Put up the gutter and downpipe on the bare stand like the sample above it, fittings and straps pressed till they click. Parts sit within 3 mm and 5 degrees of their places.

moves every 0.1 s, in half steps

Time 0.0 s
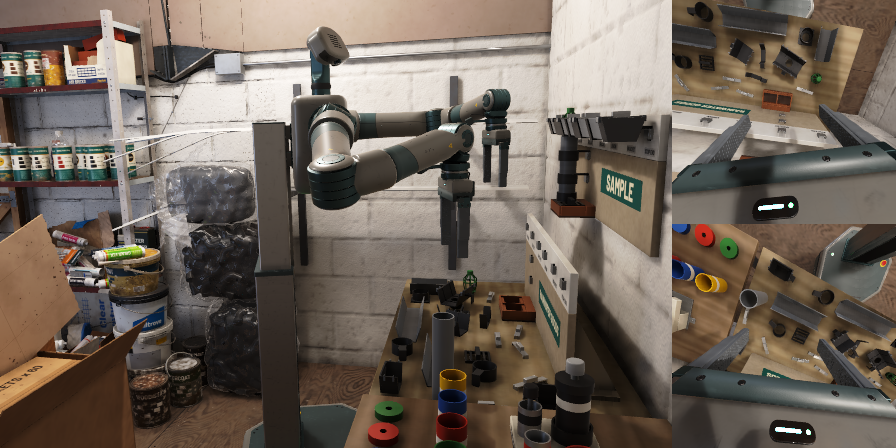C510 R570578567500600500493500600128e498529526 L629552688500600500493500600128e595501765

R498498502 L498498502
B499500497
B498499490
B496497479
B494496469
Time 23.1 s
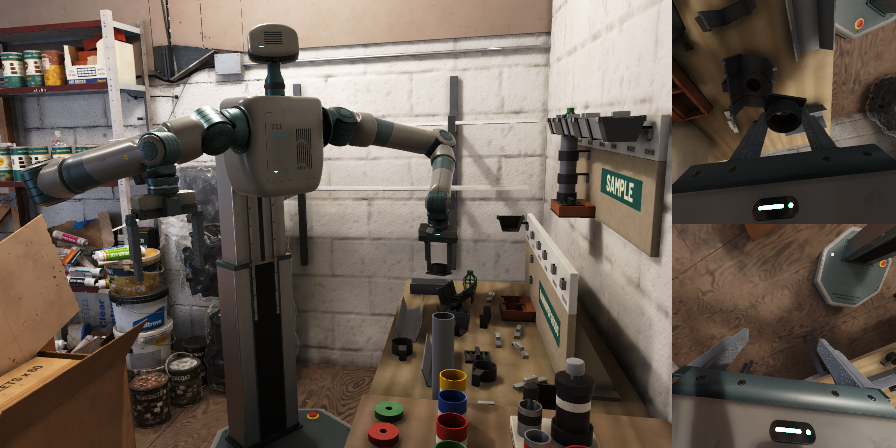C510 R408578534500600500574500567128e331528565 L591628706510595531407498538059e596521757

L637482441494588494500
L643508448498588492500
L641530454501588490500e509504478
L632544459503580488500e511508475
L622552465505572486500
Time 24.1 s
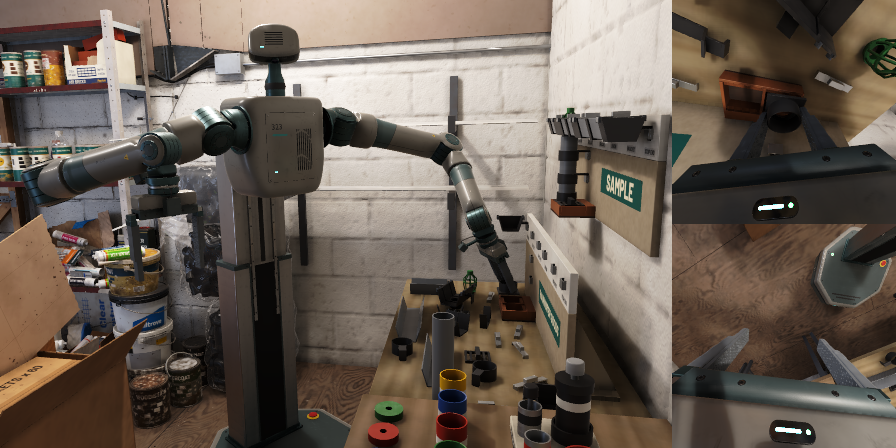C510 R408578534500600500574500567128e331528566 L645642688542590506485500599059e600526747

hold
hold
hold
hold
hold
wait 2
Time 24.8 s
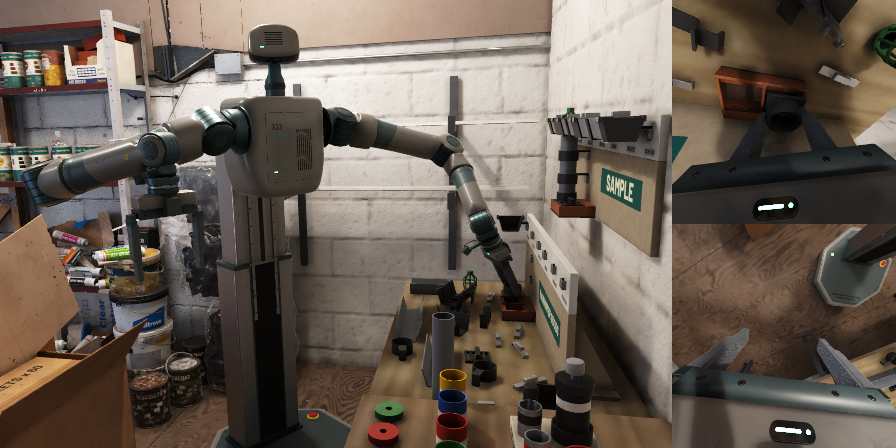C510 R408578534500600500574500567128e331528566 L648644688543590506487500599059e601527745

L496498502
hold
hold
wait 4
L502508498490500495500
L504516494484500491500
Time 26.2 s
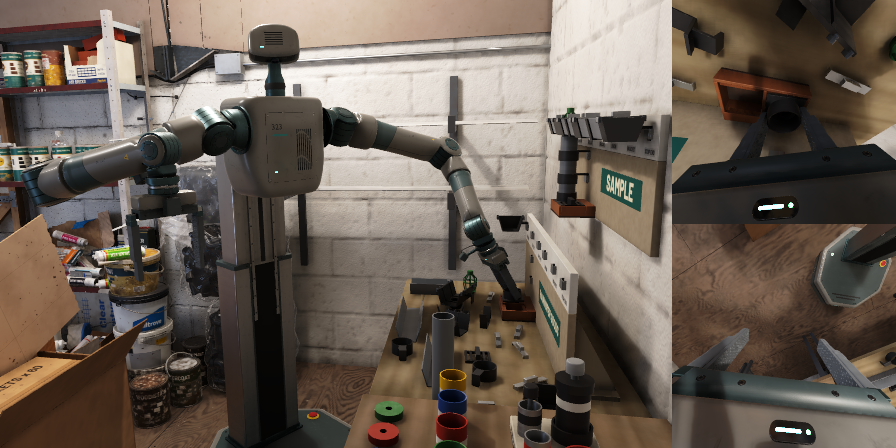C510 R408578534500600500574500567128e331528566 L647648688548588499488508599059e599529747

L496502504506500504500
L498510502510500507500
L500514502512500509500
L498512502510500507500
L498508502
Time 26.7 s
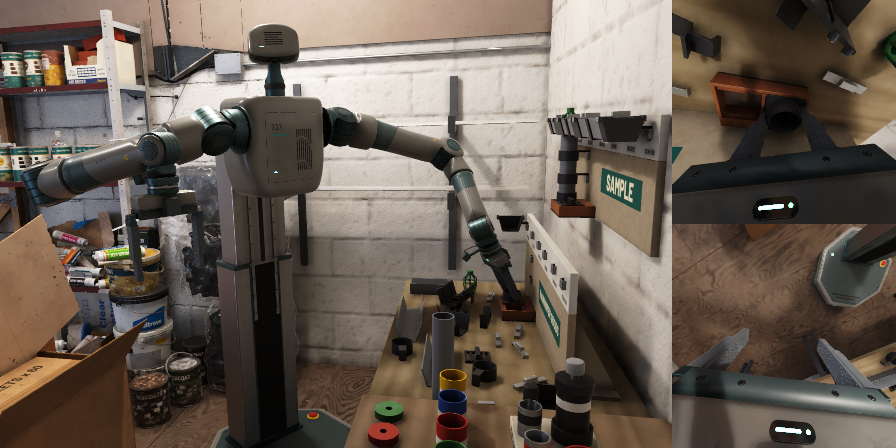C510 R407578534500600500574500567128e331528566 L647649688543590505487500599059e600530743

hold
hold
L498504502
L500500502500500500510
L500500502500500500509
hold
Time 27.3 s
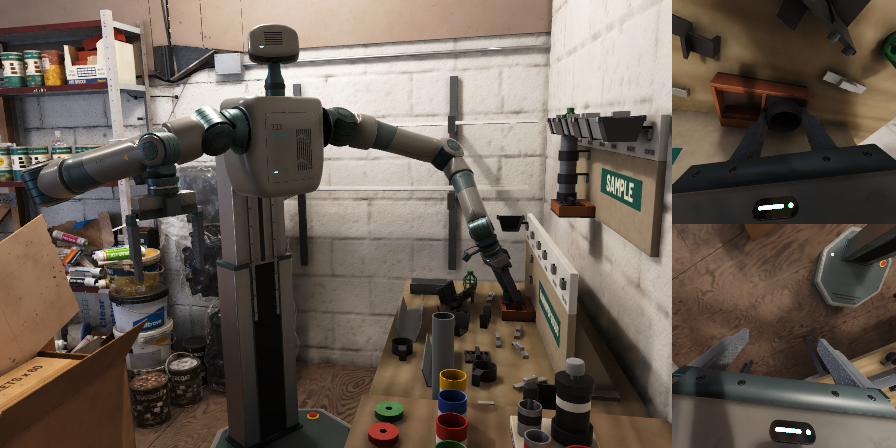C510 R408578534500600500574500567128e331528565 L647649688543590506487500599059e600530743

hold
hold
hold
L498494500
L488476499
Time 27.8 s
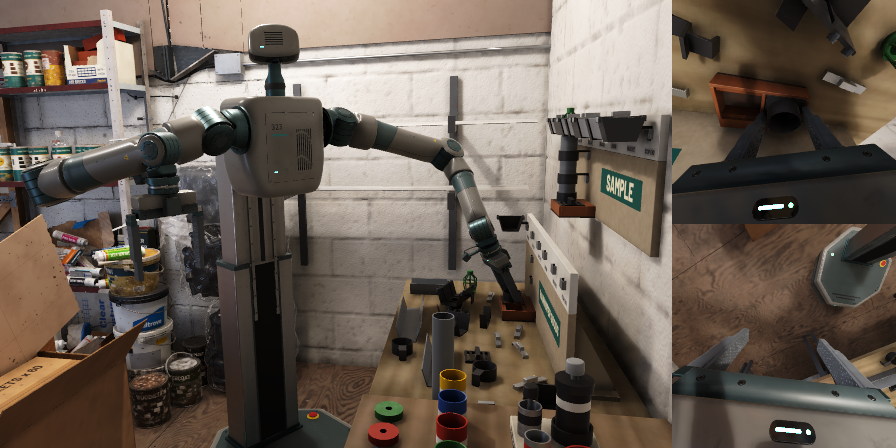C510 R408578534500600500574500567128e331528566 L647649688543590506487500599068e600530743

L478458497
L467446484500502502500
L458446470e506474500
L447458441500504504500e511490475
L440474417502506506500
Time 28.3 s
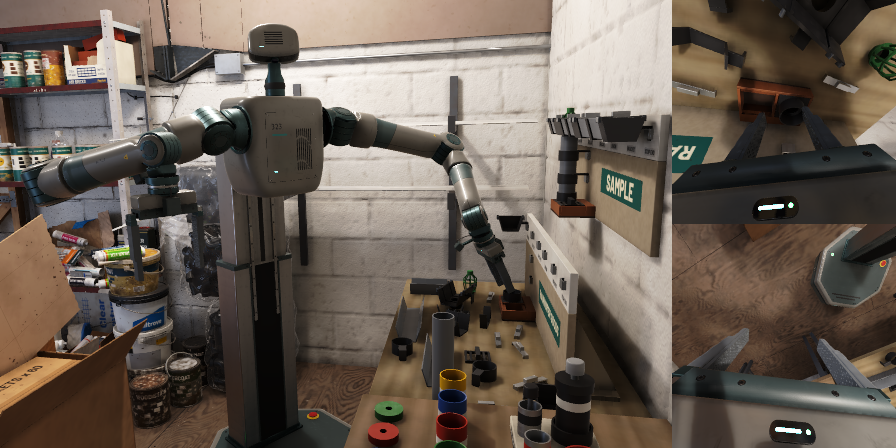C510 R408578534500600500574500567128e331528566 L638639680542591505489500599068e601525745

L436490392501508510500
L432498380501510512506
L431502376501512512500
L429504376501514514500
L429506378501514514500
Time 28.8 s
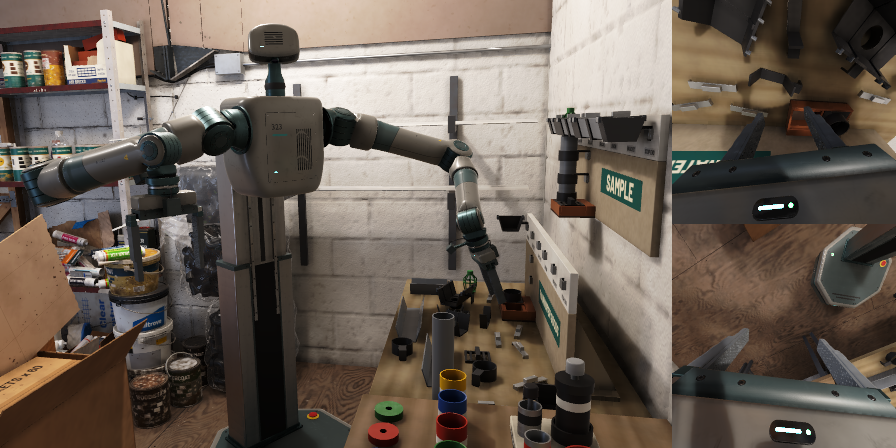C510 R408578534500600500574500567128e331528566 L623639653534594503498498600074e604531726

L432506380499514514500e506518396
L432506382499514514500e502516396
L436504384499514514500
L432506382499514514500
L432504380499514514500
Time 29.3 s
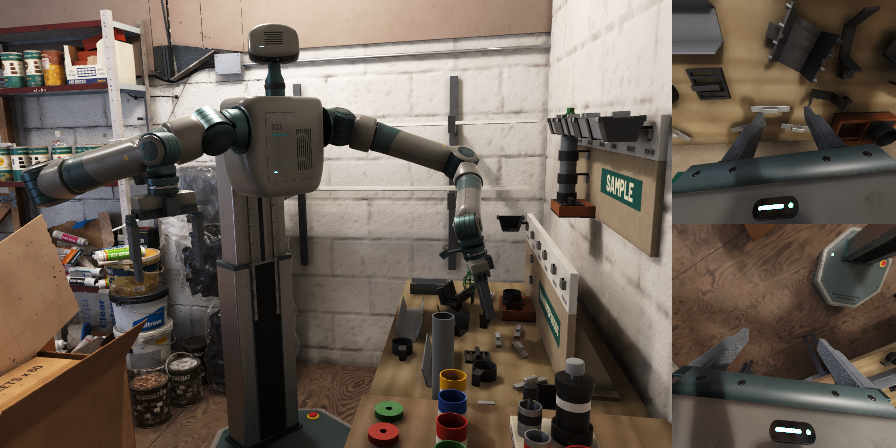C510 R408578534500600500574500567128e331528566 L610641629524597500508498600074e604536703

L433506376499514514500
L433508376497514512500
L435516378497512510500
L438522386498510508500
L455530413498506506500
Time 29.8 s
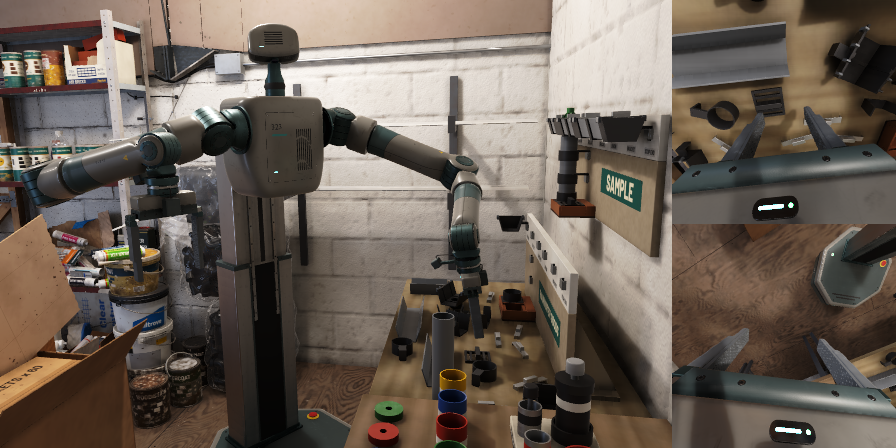C510 R407578534500600500574500567128e331529566 L593644598515599498518499598074e597541679

L473534442498504504500
L487526473
hold
hold
hold
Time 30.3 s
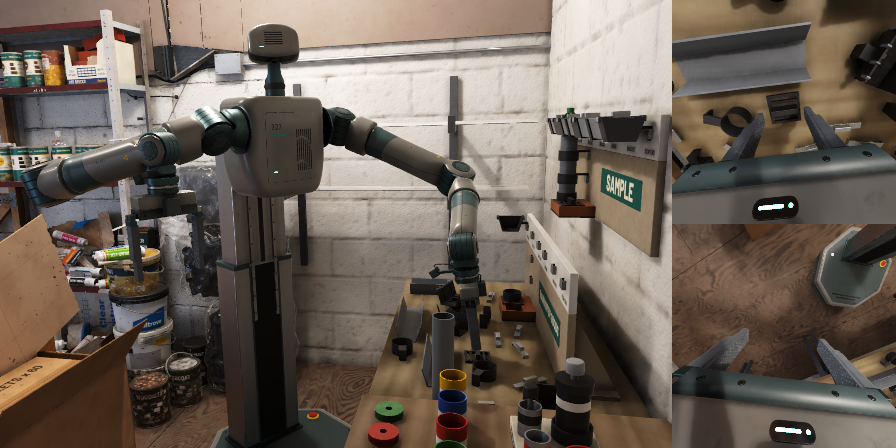C510 R408578534500600500574500567128e331529566 L591649593514599497519500598074e593545671

hold
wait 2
L502498504
hold
L502496504
hold
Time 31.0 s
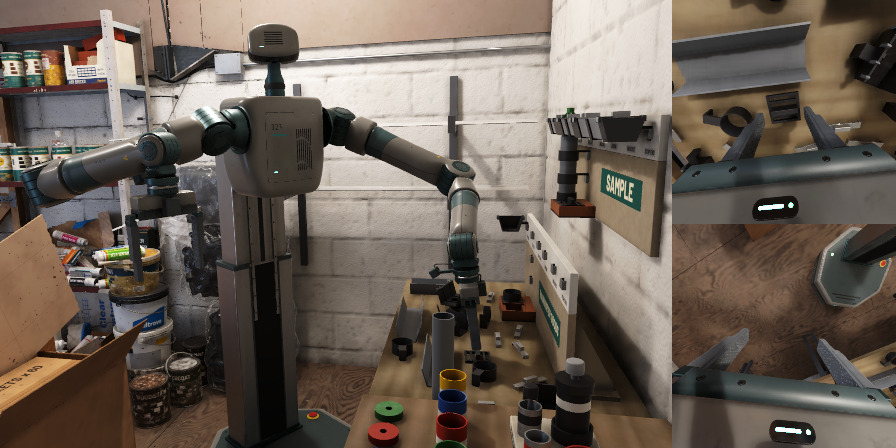C510 R407578534500600500574500567128e331529566 L591649593514599497520500598074e593545671

hold
hold
L504518502
L508536502
L508548502
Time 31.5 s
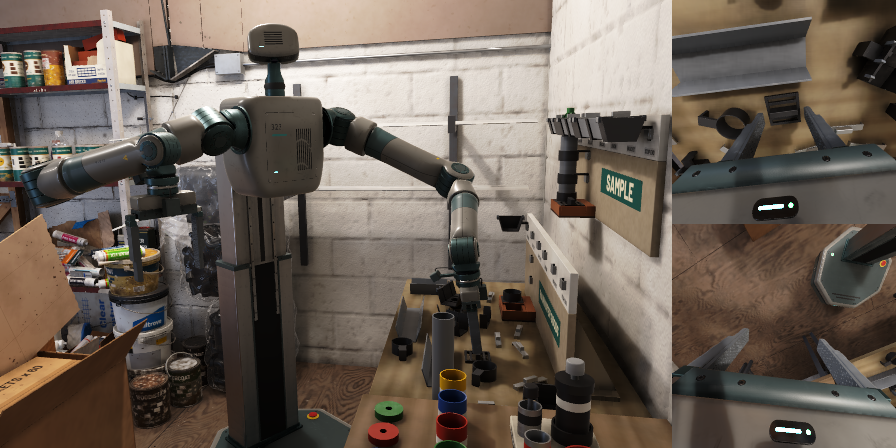C510 R407578534500600500574500567128e331529566 L592653593514599497519500598074e592546671

L508540500
L504526502
hold
hold
L500498502500500500476
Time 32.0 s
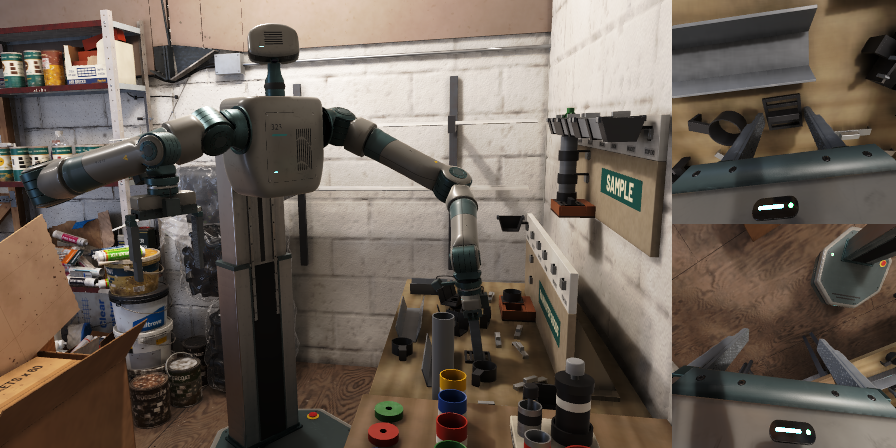C510 R407578534500600500574500567128e331529566 L593657593514599497519500598074e590549670

hold
hold
hold
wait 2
L500476508
L503454518
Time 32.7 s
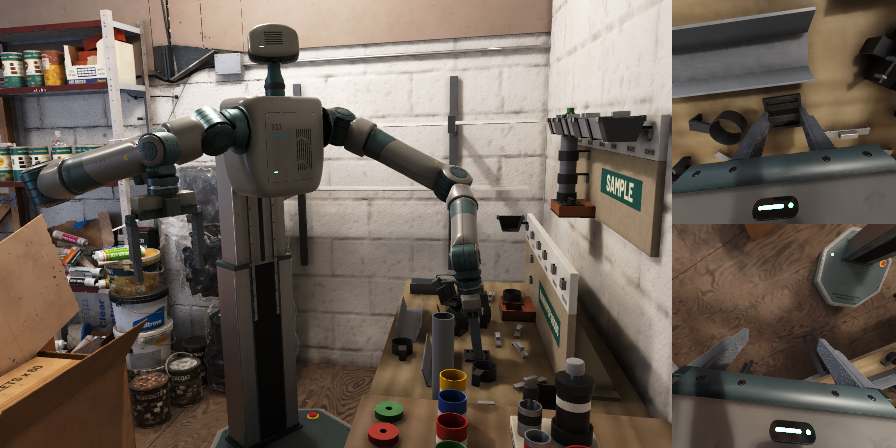C510 R407578534500600500574500567128e331529566 L593655593514599497520500598055e591549670

L524440545
L544446577
L561456599
L566464606500502500500
L568470608
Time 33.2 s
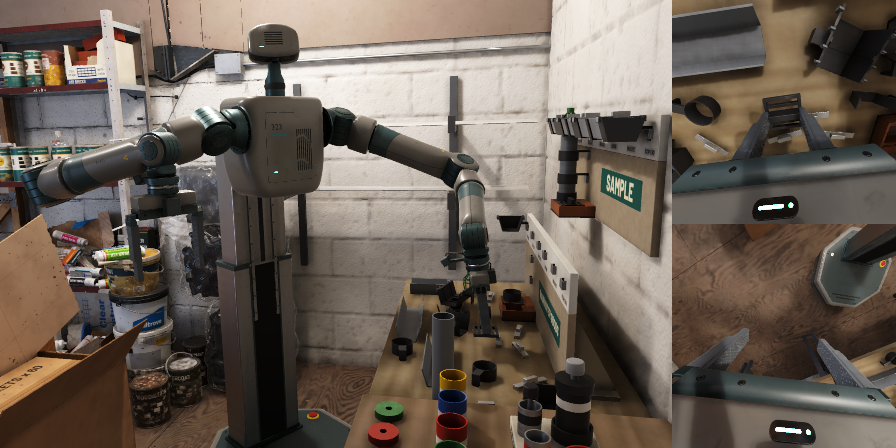C510 R408578534500600500574500567128e331529566 L604645611514599497520501598055e600540687

L570472608
L570474606
L567476602
L563478596500502500500
L561478593
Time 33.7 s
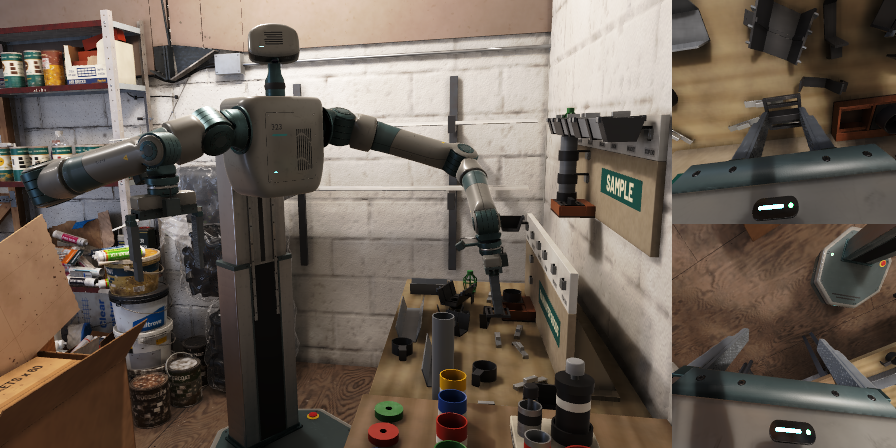C510 R408578534500600500574500567128e331529566 L619639634514599497521500598055e605533710

L563478596e506466574
L567478602
L570480610
L572488612
L570506610502502500500
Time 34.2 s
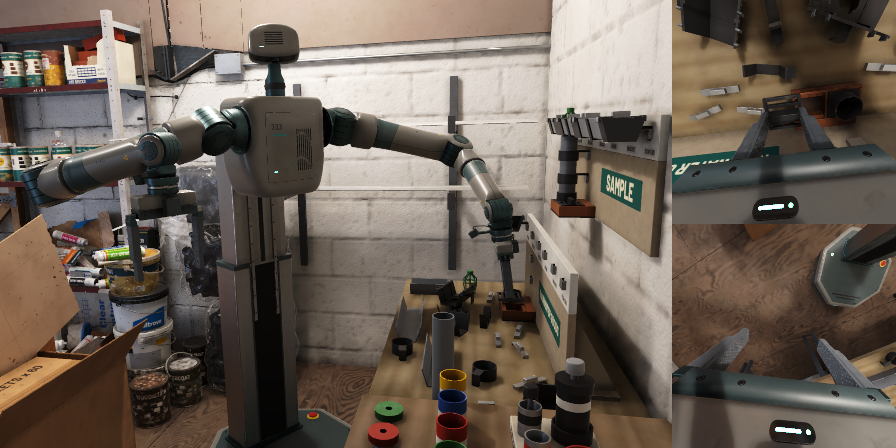C510 R408578534500600500574500567128e331529566 L635636657514599496521501598055e605526729

L565524598
L544542571
L524546537
L507534516
L502514504
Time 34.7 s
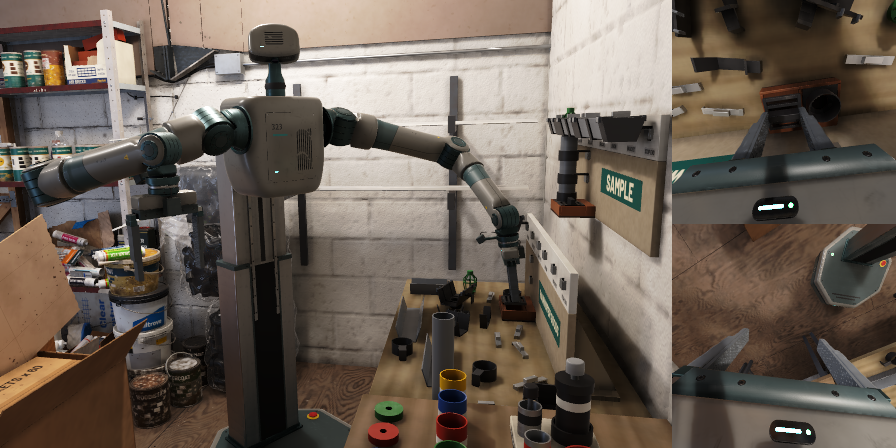C510 R408578534500600500574500567128e331528566 L643644669514599497522500597055e604528734

hold
hold
hold
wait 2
L498498500498500500500
hold
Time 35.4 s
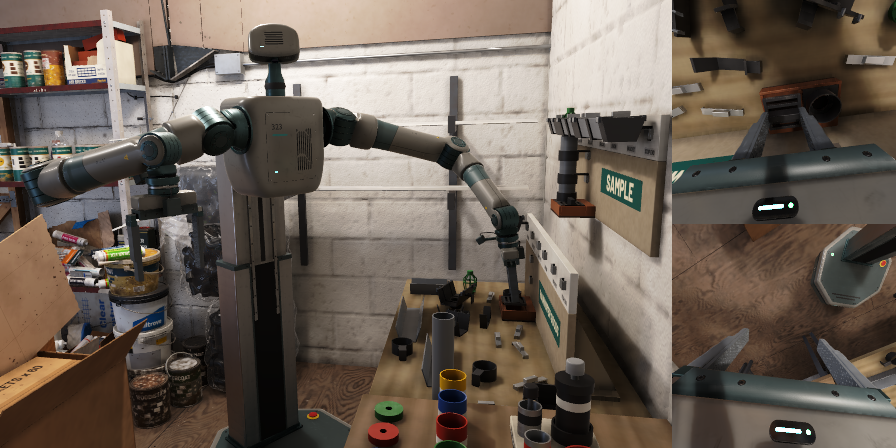C510 R408578534500600500574500567128e331528566 L642644669514599497522500597055e604528734

hold
hold
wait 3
L502506500506500492500
L506514500509500484500
L504518500509500486500
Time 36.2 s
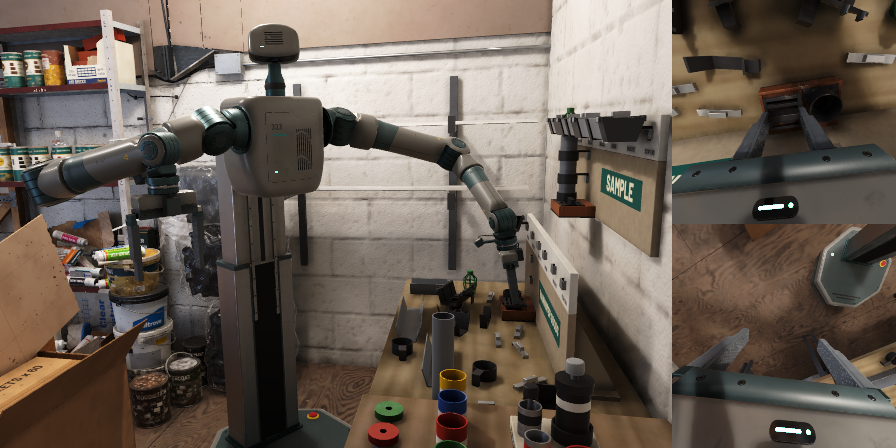C510 R408578534500600500574500567128e331528566 L643646669519598500522496597055e604529733

L502514502
L494508498
L490504495
L490502495498500502500
L496504500496500506500
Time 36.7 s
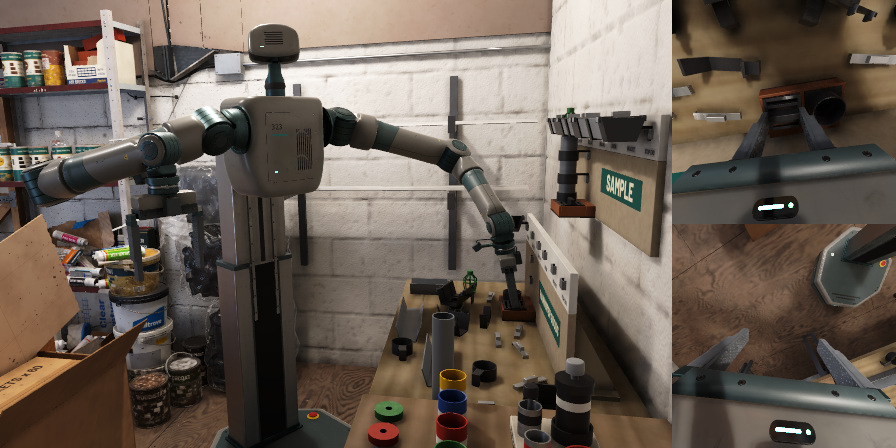C510 R408578534500600500574500567128e331528566 L642648668520598501522495597055e604531731

L498508500493500510500
L500514502491500512500
hold
L500506500
L500504500500500500500
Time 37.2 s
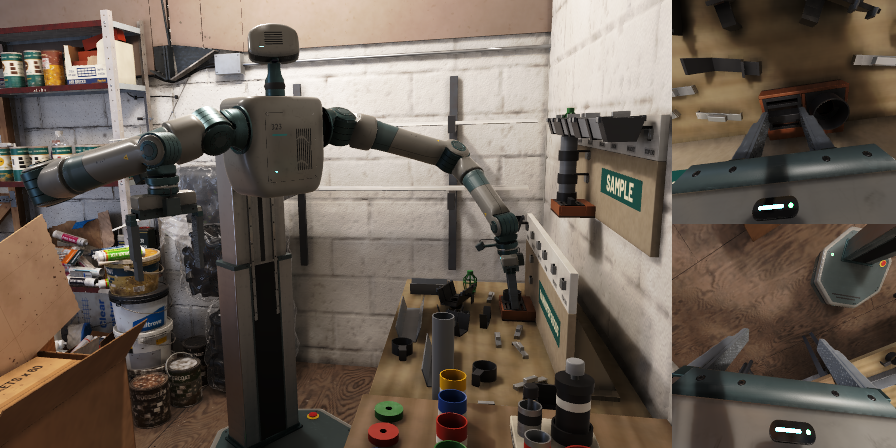C510 R407578534500600500574500567128e331528566 L642650668514599497522500597055e603531732

hold
hold
L500502500
L498500502500500500510
L498498502500500500509
hold
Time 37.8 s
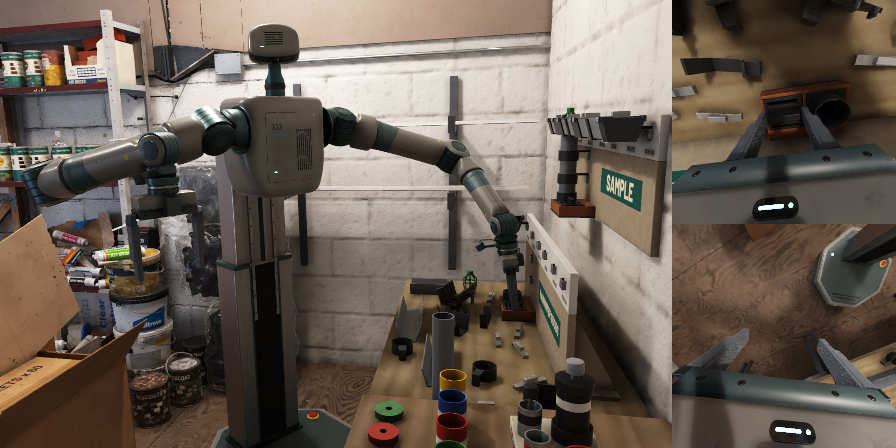C510 R408578534500600500574500567128e331528566 L642650668514599496522500597064e603531732

L500496502
L500494502
L496478502
L490460499e506474508
L471452488500506500500
